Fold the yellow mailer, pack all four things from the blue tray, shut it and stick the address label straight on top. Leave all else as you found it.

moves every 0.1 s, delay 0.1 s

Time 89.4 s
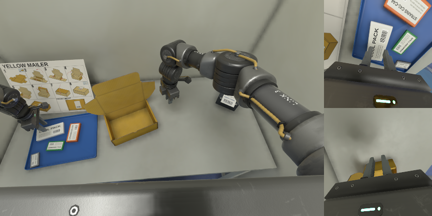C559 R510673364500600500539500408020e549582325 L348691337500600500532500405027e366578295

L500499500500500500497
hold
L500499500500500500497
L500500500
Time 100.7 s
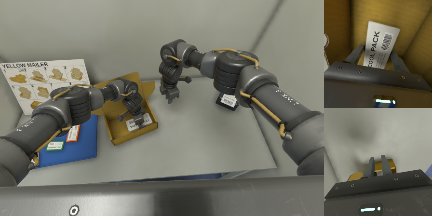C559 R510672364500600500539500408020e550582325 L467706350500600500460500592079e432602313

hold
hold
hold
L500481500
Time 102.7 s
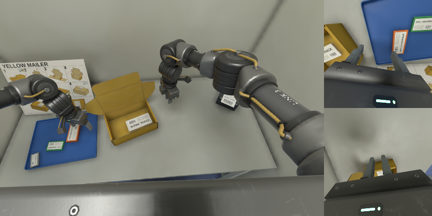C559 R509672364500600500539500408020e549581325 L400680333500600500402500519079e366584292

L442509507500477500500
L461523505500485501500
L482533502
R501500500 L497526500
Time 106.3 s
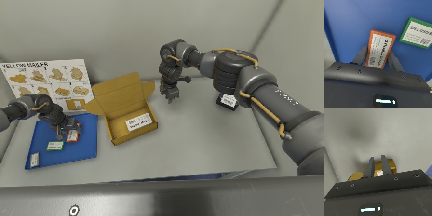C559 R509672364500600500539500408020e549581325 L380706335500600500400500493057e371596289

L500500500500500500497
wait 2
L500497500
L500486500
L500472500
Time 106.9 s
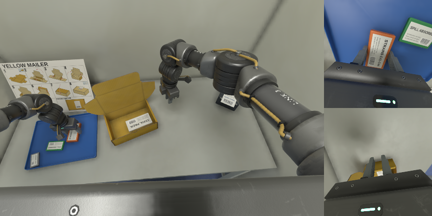C559 R509672364500600500539500408020e549581325 L380705335500600500400500493057e371596289

L500465500e483477497
L500465499
L500477500
hold
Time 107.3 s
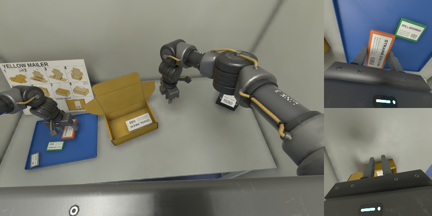C559 R509672364500600500539500408020e549582325 L380692335500600500400500493057e365589288

hold
hold
hold
L502483499
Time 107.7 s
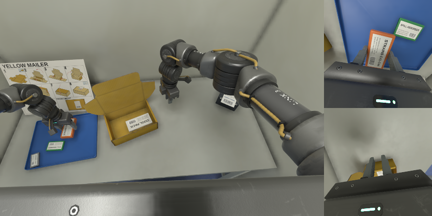C559 R509672364500600500539500408020e549582325 L380692335500600500400500493057e364587287

L506469498500501500500
L523468498500508500500
L542480495500517500500
L556491494500522500500
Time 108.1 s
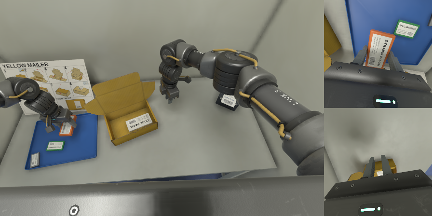C559 R510672364500600500539500408020e549582325 L386682334500600500400500500057e362583287

L559498493500522500500
L561500493499523500500e522508522
L561500493499523500500e526507525
L560499495500523500500
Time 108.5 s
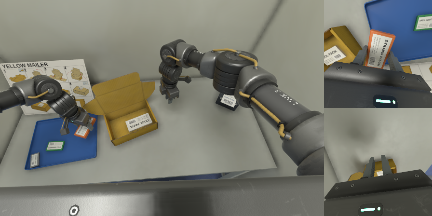C559 R509672364500600500539500408020e549581325 L410681331500600500405500532057e368586292

L560500498500523499500
L559500506500524499500e540501533
L558500515500524500500e547496537
L555499525500524500500e551495535
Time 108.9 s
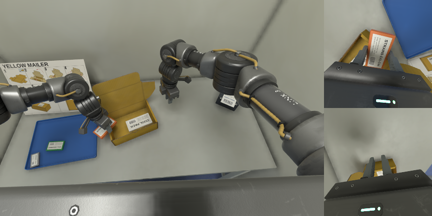C559 R509672364500600500539500408020e549582325 L433681332500600500420500561057e382589304

L553499529499523500500e554498530
L551499531500523500500e556497527
L550502530500522500500
L543516526501519500500
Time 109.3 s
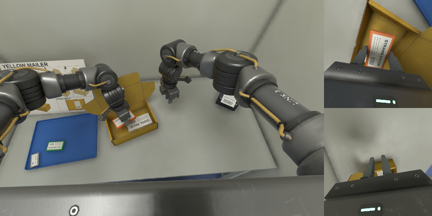C559 R509672364500600500539500408020e549581325 L455681343500600499444500583057e403587316

L534532521501515500500
L519548512500509500500
L507552505
L499540499
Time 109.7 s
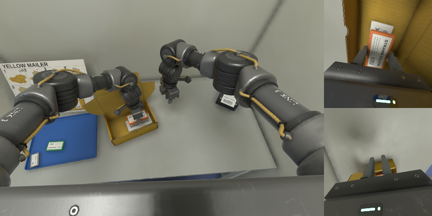C559 R509672364500600500539500408020e549582325 L467695350500600499461501592057e425592319

L498520499
L498507499
L499505499501499500510
hold
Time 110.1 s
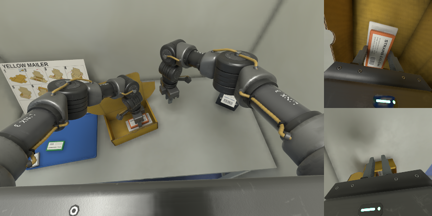C559 R509672364500600500539500408020e549582325 L467703350500600499461501592057e431598316

hold
L500501500
hold
hold
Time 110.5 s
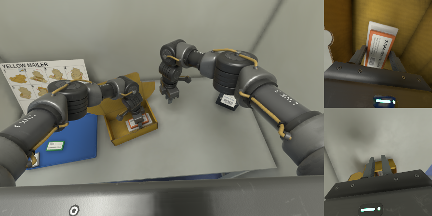C559 R509672364500600500539500408020e549582325 L467704350500600500460500592067e431598316

hold
L500483500
L499465500
L495450498
L488449492500501500500
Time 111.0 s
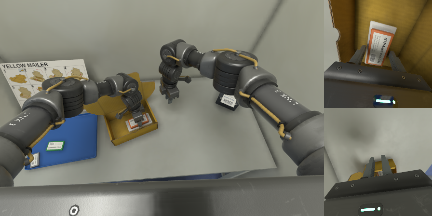C559 R509672364500600500539500408020e549582325 L467697350500600500460500592067e427595317

L473460484500503500500
L459476475499505500500
L450490468499506500500
L447497467499506500500
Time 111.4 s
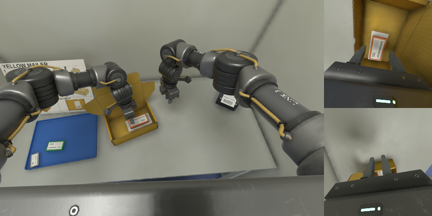C559 R509672364500600500539500408020e549582325 L457681344500600500463500593067e408587318

L447501468499505500500e447494476
L447500470500505500500e449491474
L446500475500506500500
L443500479499506500500
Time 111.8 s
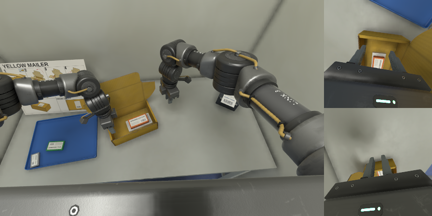C559 R509672364500600500539500408020e549582325 L436681332500600500471500596067e387585309

L441500484499506500500
L440500487500505500505
L440500489500505500500
L440500489500505500500
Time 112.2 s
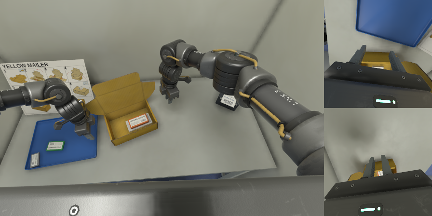C559 R509672364500600500539500408020e549582325 L413681325500600500479500598067e369581296

L441500489500506500500e472484470
L441500489500506500500
L440499490500506500500
L441501489500505500500
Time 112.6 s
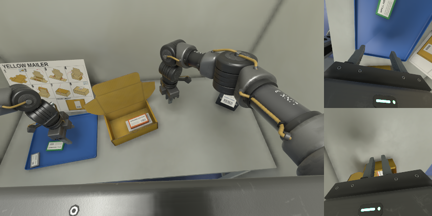C559 R509672364500600500539500408020e549582325 L388681321500600500487500599072e356575284

L442505490500505500500
L448511491500505501500
L466523494
L486531497
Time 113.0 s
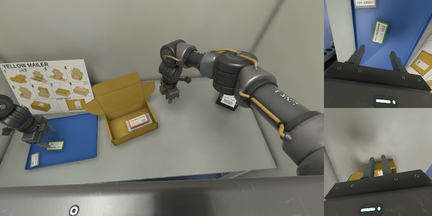C559 R509672364500600500539500408020e549582325 L365683318500600500494500600072e351573274

L498524500
hold
L501500500501500500500
L501499499
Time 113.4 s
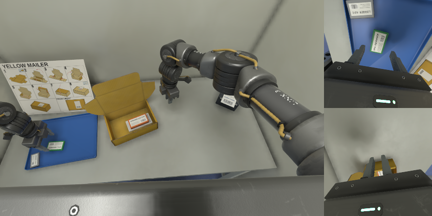C559 R509672364500600500539500408020e549582325 L361692317500600499495501600072e353578275

hold
hold
hold
hold
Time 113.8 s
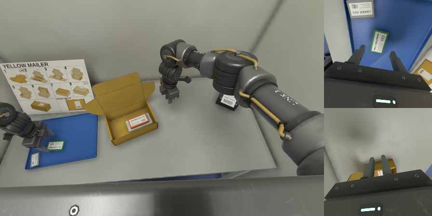C559 R509672364500600500539500408020e549582325 L361692317500600500495500600072e352577275

hold
L501499500
hold
hold
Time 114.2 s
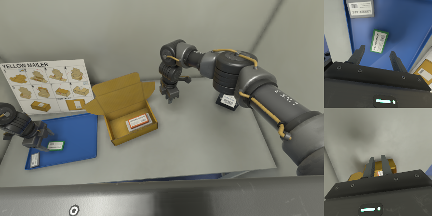C559 R509672364500600500539500408020e549582325 L361692317500600500495500600072e352577275

hold
L498516500
L497531499
L498536499e515522512
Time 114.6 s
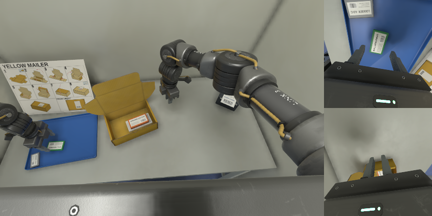C559 R509672364500600500539500408020e549582325 L361696317500600500495500600072e353579276

L499529500
L500518501
L500509499
L500502499
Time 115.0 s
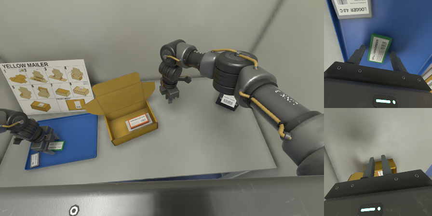C559 R509672364500600500539500408020e549582325 L360706317500600500495500600072e358586279

hold
hold
L500500501500500500497
hold
hold
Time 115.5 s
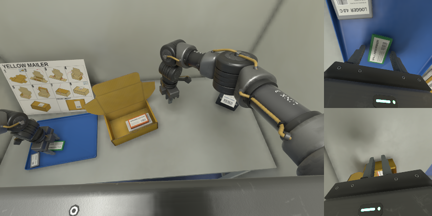C559 R509672364500600500539500408020e549582325 L360706317500600500495500600072e359587279

L500500499500500500497
hold
L500500499500500500497
hold
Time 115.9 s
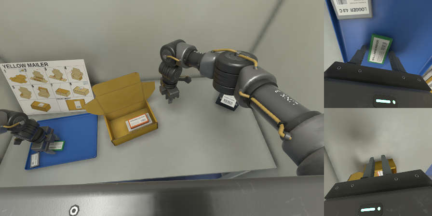C559 R509672364500600500539500408020e549582325 L360706317500600500495500600065e359587279

L500499500500500500497
hold
L501499500500500500497
L501500500
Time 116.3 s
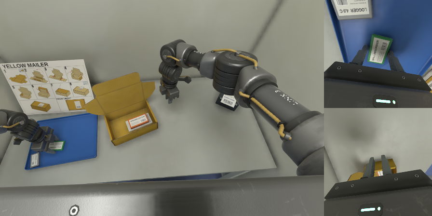C559 R509672364500600500539500408020e549582325 L360706317500600500495500600059e359587279

L500500500500500500497
hold
L500500500500500500497
hold
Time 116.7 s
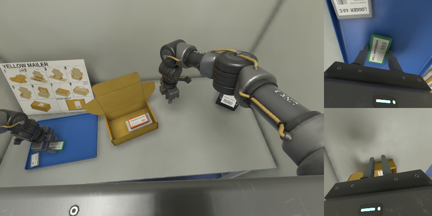C559 R509672364500600500539500408020e549582325 L360706317500600500495500600053e359587279

L500500500500500500497
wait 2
L501492500
L500478500
L500467500
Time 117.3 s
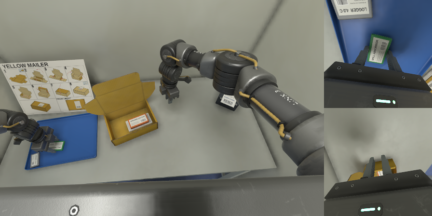C559 R509672364500600500539500408020e549582325 L360706317500600500495500600051e358586279

L500464499
L501471499
L500485500
hold
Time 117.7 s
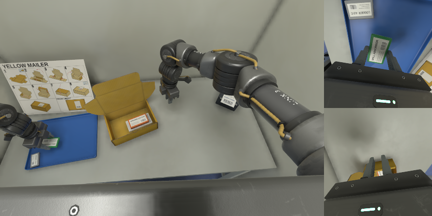C559 R509672364500600500539500408020e549582325 L360693317500600500495500600051e352578275

hold
hold
hold
hold
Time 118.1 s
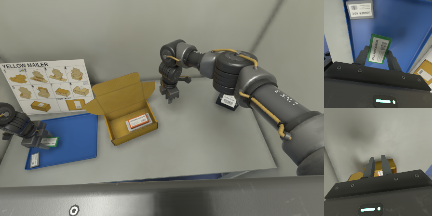C559 R509672364500600500539500408020e549582325 L360692317500600500495500600051e352577275

hold
L500500499
hold
hold
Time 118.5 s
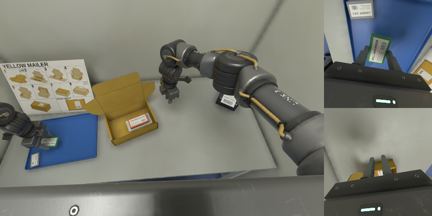C559 R509672364500600500539500408020e549582325 L360692317500600500495500600051e352577275

hold
L502482500
L507468501
L525468505500498500500
L545481507500496500500e504495512
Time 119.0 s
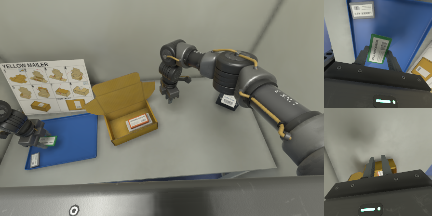C559 R510672364500600500539500408020e549582325 L361685317500600500495500600051e350573273

L559492511500495500500e512503523
L562497512500494500500
L562500511499494500500
L561500511499494500500
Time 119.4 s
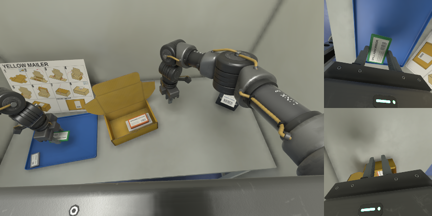C559 R509672364500600500539500408020e549582325 L382680320500600500488500599051e354574280

L562500511500495500500
L562500510500495500500e531513534
L563500511500494500500e535512535
L561500512500494500500e539512534
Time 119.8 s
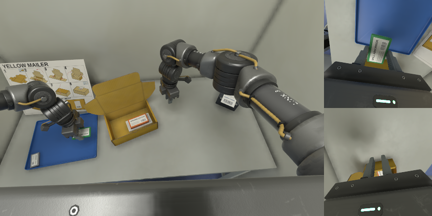C559 R509672364500600500539500408020e549582325 L407681324500600500481500598051e365579293

L560500515500494500500e542512533
L559500519500494500500e546511532
L558499524500494499500e550509531
L555499528500495500500e552506529
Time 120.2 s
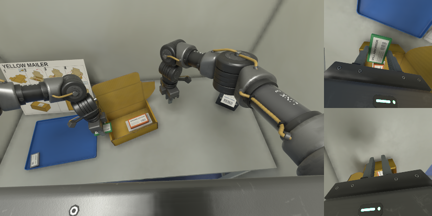C559 R509672364500600500539500408020e549582325 L431681330500600500472500596051e382584306

L553500531500495500500e554504526
L554501533500494500500
L551506532500494500500
L547516529500495500500
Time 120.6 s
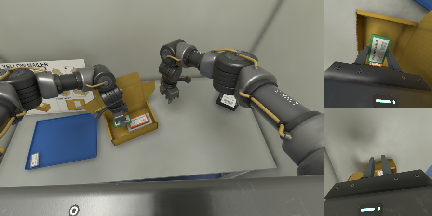C559 R509672364500600500539500408020e549582325 L453681342500600499465501594051e404586317

L530534518
L514548508501499500500
L501539501
L498521500
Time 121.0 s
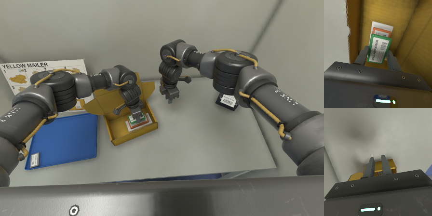C559 R509672364500600500539500408020e549582325 L467693350500600499460501592051e425593318

L498507501
L499506499501500500510
hold
L500502499500500500500
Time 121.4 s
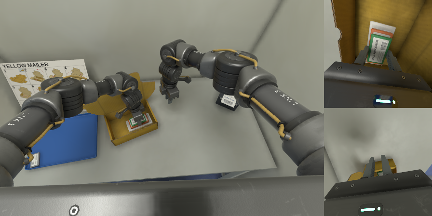C559 R509672364500600500539500408020e549582325 L467699350500600500460500592051e428597317

hold
hold
L499500500
hold
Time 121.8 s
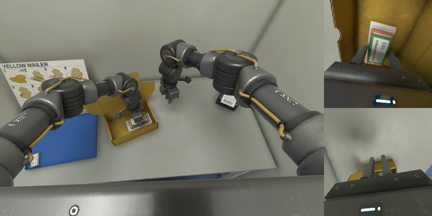C559 R509672364500600500539500408020e549582325 L467699350500600500460500592061e428597317

hold
hold
L500482500
L498464499500499500500
L488453494500496500500e466475508
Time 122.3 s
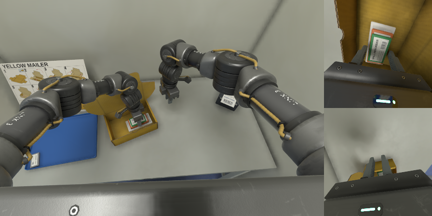C559 R509672364500600500539500408020e549582325 L467695350500600500460500592061e426596317

L475458485500491500500e455478502
L459471477500486500500
L449489471499482500500
L444499468499480500500
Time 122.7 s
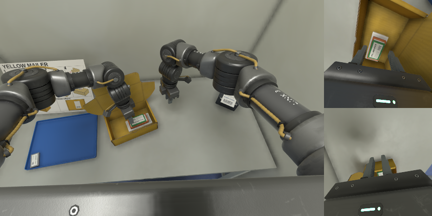C559 R509672364500600500539500408020e549582325 L455681343500600501448499585061e409588318

L443500468499479500500
L444500468500480500500
L445500468500480500500e447495466
L445500469500480500500
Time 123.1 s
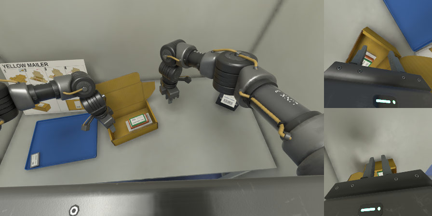C559 R509672364500600500539500408020e549582325 L433681331500600500426500567061e386589306

L444500471499480500500
L442500473499480500500
L442500476500480500500
L440500478500480500500
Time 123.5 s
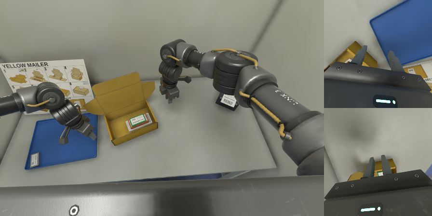C559 R509672364500600500539500408020e549581325 L409680320500600500410500543061e366585291

L441500480500480500500
L441500481500480500500
L440500480500480500500e476480463
L441500480500481500500
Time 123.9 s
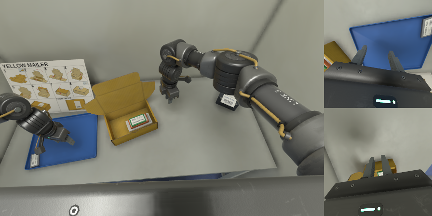C559 R509672364500600500539500408020e549581325 L385681312500600500401500516061e353580274

L440499481500480500500
L439499481500480500500
L440500481500480500500
L442504481500480500500
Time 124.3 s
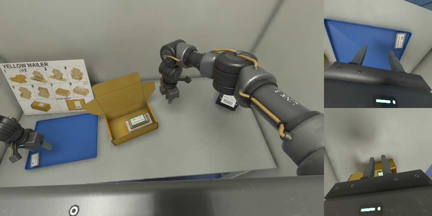C559 R509672364500600500539500408020e549582325 L360681305500600500401500488061e345573261

L446510482500481501500
L465523488500488501500
L484532495
L497525499
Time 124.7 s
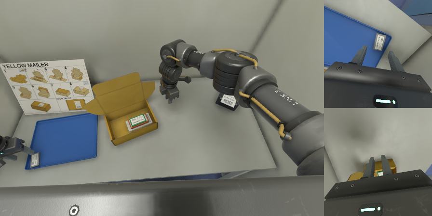C559 R509672364500600500539500408020e549582325 L342687299500600500406500467061e344572256

L501510500
hold
hold
hold
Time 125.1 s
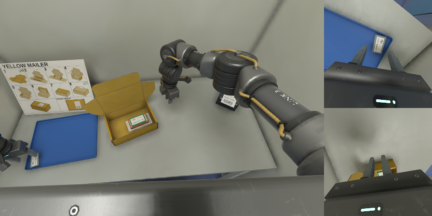C559 R509672364500600500539500408020e549582325 L342692299500600500405500467061e345576257

hold
L500500501
hold
hold
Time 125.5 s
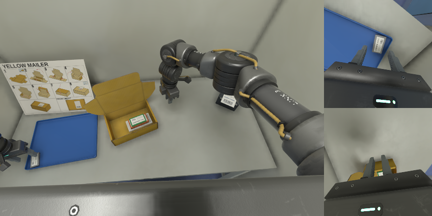C559 R509672364500600500539500408020e549582325 L342692299500600500405500467061e345576257

hold
L503514493501500500497
L504528487
L504531488e506516505
L501523495500500500497
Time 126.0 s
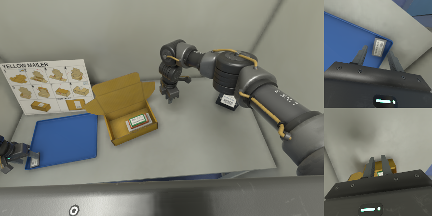C559 R509672364500600500539500408020e549582325 L342697296500600500405500467058e346579257

L500516500
L500512499500500500497
L501508500
L500505500
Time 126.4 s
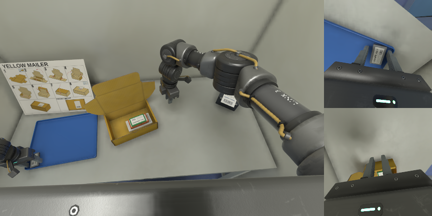C559 R509672364500600500539500408020e549581325 L343705295500600500405500468052e348584260

hold
hold
hold
L500499500500500500497
hold
